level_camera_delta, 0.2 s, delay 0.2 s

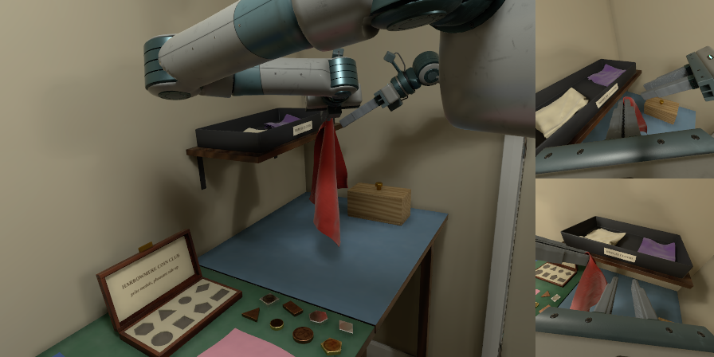R 218 195 1145, -78 53 34, 41 0 91, 32. L 147 164 1067, 0 44 90, 100 0 0, 2. Base. Camera 589, -2 30 95, 100 8 0

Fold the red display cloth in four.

R528508494502500504500 L497491489495495499498 B500500500
